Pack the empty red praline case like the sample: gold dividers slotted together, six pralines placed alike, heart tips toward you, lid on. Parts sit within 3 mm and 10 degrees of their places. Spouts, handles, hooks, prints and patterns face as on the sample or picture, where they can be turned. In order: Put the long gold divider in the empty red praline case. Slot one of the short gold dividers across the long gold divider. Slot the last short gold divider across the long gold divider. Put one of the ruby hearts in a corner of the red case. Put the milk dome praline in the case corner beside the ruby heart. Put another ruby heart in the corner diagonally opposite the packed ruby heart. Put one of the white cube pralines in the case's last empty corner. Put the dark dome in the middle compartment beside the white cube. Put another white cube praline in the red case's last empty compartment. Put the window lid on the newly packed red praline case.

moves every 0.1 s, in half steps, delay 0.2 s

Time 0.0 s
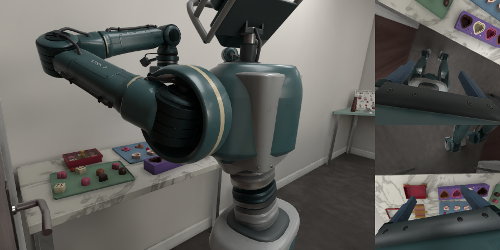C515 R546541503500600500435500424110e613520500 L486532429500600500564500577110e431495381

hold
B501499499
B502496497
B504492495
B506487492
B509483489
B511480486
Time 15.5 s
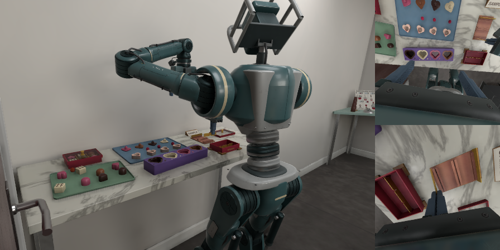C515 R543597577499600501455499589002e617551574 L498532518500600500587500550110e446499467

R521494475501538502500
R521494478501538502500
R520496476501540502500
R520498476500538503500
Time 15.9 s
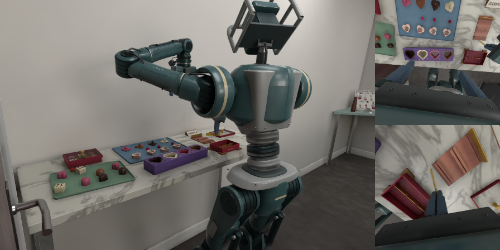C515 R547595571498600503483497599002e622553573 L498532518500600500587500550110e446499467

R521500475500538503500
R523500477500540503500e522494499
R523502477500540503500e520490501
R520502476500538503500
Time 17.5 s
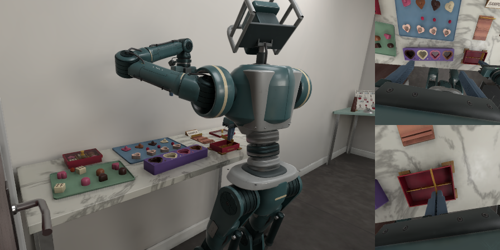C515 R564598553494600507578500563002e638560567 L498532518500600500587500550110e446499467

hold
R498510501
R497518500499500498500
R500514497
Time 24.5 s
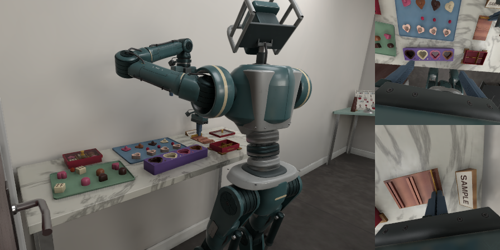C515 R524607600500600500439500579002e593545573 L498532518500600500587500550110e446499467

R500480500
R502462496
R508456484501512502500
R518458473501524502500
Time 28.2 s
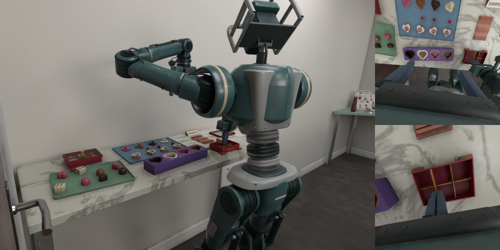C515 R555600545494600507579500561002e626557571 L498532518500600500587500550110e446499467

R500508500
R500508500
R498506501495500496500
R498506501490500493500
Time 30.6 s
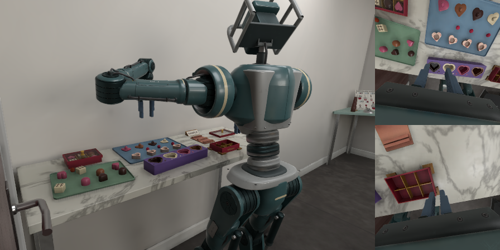C515 R578590564499600499579501561013e650544569 L455556496500600501580499560038e443517425

R585486572 L410550453500492500500
R587484571 L409552452501492502500
R583486569 L412550452500494503500
R572488559 L415550453498494501500
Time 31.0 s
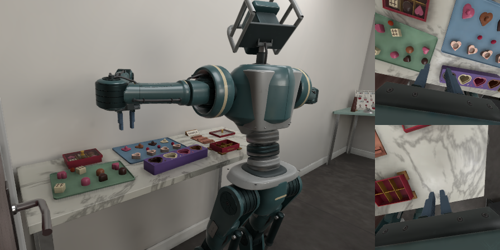C515 R597586579499600500579501561013e668534560 L436567486501600500576499564038e448520413

R560490550 L412550452498492501500
R541492537 L410550453501492502500
R525496521 L410550453501492502500
R511498509 L412550452498492501500
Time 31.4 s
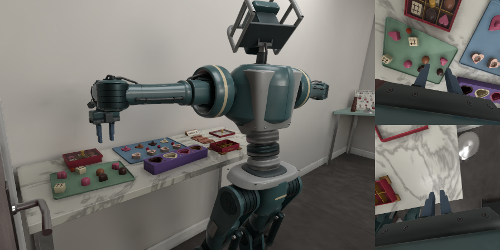C515 R612584591499600500579501561013e676527553 L417578476501600500573500568038e450520408

L413550454498492501500
L414550455501494502500
L414550455501494502500
L423542461500494500500
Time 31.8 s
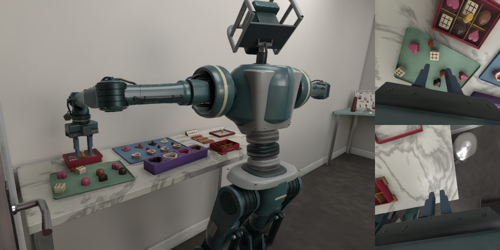C515 R614583593499600500579501561013e677526552 L398589465501600500569500573038e449521410

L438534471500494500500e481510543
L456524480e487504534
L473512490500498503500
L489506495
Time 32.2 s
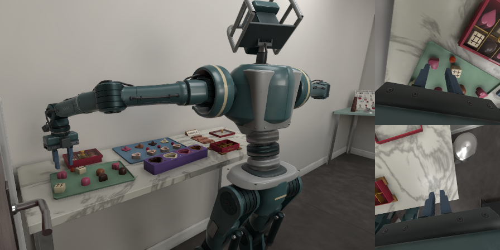C515 R614583593500600500579501561013e677526552 L382598457501600500566499575038e445524419

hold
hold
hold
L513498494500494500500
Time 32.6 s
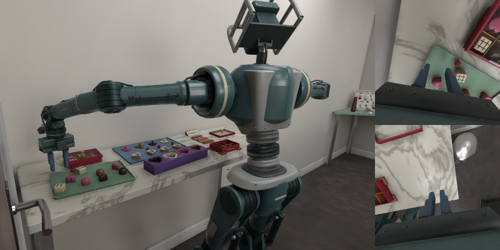C515 R614583593500600500579501561013e677526552 L380599456500600500565500576038e444524422

L527498486500488500500
L541498475503482500500
L548496471503480500500
L541496475502484499500
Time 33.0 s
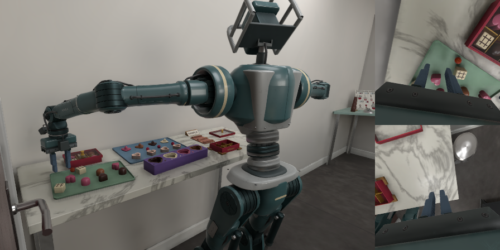C515 R614583593500600500579501561013e677526552 L384599454500600500561500579038e445523418

L525498487500490500500
L511502495
L503502498
hold
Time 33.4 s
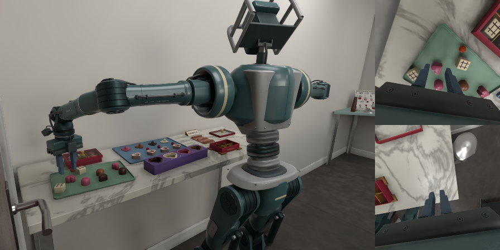C515 R614583593500600500579501561013e677526552 L391599450499600501552500585038e450521408

hold
hold
hold
L499512498502500499500
L499524498
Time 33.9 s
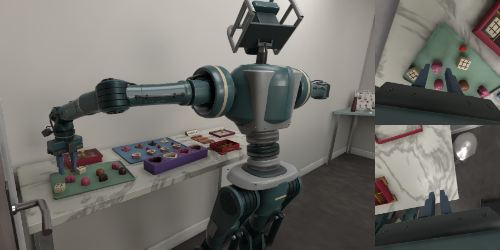C515 R614583593500600500579501561013e677526552 L391599450499600501552500585038e450521407

L499528498
L500522500
L500514500
hold
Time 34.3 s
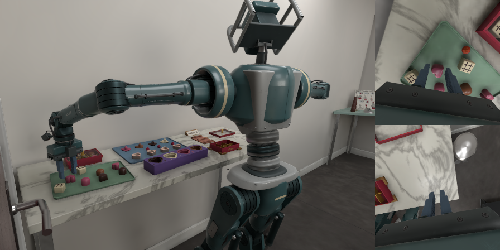C515 R614583593500600500579501561013e677526552 L391603449500600502552499585038e450522409

hold
L500498500500500500497
hold
L500500500500500500497
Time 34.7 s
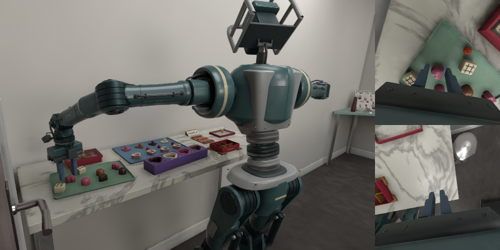C515 R614583593500600500579501561013e677526552 L391605449500600501552499585038e449522409

hold
L500500500500500500497
hold
hold
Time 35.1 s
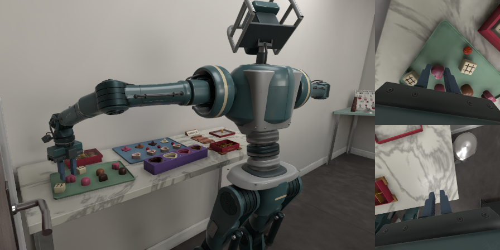C515 R614583593500600500579501561013e677526552 L391605449500600501552499585030e449522409

hold
L500496500
L500482500
L502464503
L520454518500510500500
L540454535500522500500
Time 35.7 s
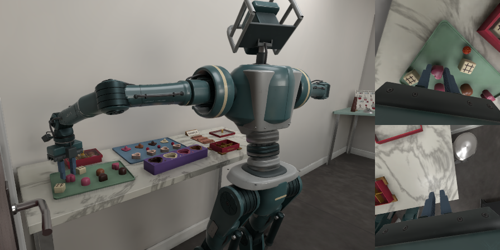C515 R614583593500600500579501561013e677526552 L391603449500600502552499585029e450522409

L554462548500530500500
L562472556499536498500
L567482560499538498500
L569488559500538500500
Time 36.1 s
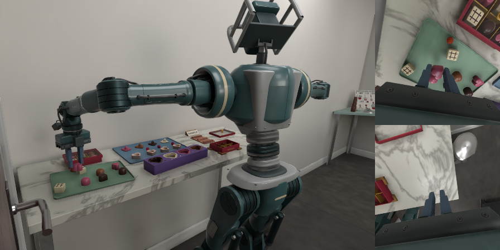C515 R614583593500600500579501561013e677526552 L398594456500600502563499577029e452520404

L569494556502538499500
L569498556502538499500
L569500556500538500500
L569500556500538500500
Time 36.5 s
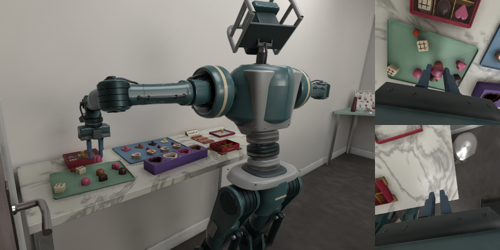C515 R614583593500600500579501561013e677526552 L413590468500600501583499556029e452520404

L569500556500538497500
L570500553500538497500
L571502552500538500500
L571500552500538500500
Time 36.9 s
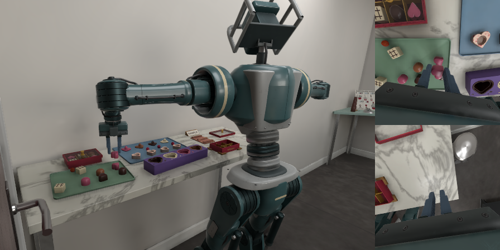C515 R614583593500600500579501561013e677526552 L428590480500600501595500530029e450521408

L573500554500538500500
L571500552502538499500e479504549
L572500549502538499500e481502553
L573498551500538500500e481502563
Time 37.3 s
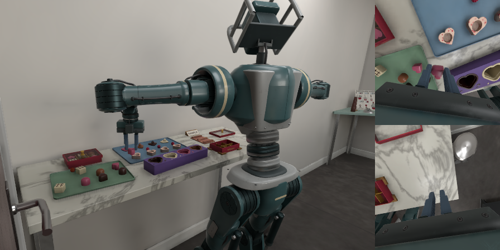C515 R614583593500600500579501561013e677526552 L444591491500600501600500502029e446523416

L572500549500538500500
L572500549500538500500
L574500548500538500500
L575500547500538497500
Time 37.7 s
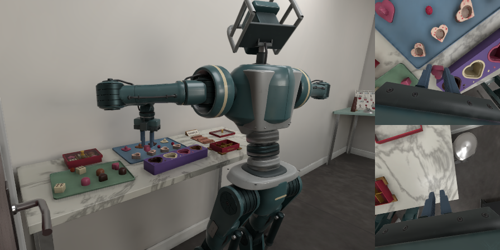C515 R614583593500600500579501561013e677526552 L460590502500600501596500473029e442523429

L574500546500538497500
L575500547500538500500e502504589
L574500546500538500500e508502590
L574500546500538500500e511506585
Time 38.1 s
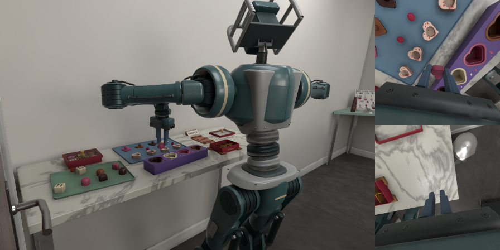C515 R614583593500600500579500561013e677526552 L476591512501600501585500447029e440526446

L576500544502538499500e520508587
L576500544502536499500e524508586
L577500543500538500500e531506588
L576500542500538500500e536504585
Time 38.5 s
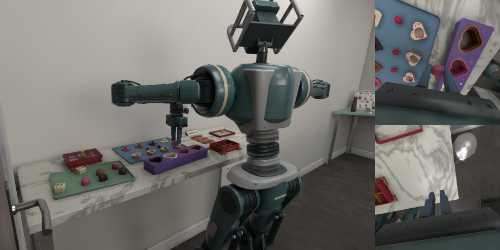C515 R614583593500600500579500561013e677525552 L492590522500600500566500425029e443527465

L576500542502538499500e540500580
L578500540502538499500
L578498540500536500500
L578500540500536500500
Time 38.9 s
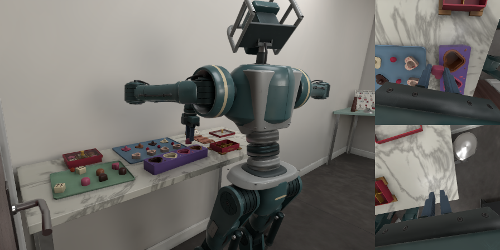C515 R614583593500600500579500561013e677526552 L510591531500600500542500409029e451528484

L578500540502538499500
L578502540502538499500
L579502539500538500500
L575502537500536500500
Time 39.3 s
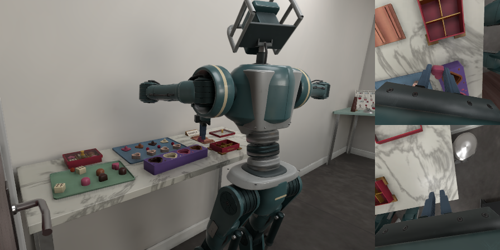C515 R614583593500600500579500561013e677526552 L527591540500600500515500401029e463529500

L565510530502530499500
L551518523502524499500
L529522514502514499500
L509520506
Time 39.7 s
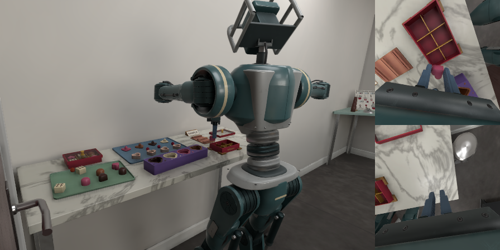C515 R614583593500600500579500561013e677526552 L543592547500600500488500401029e477530511

L500514500
hold
L500500500501500502500
hold
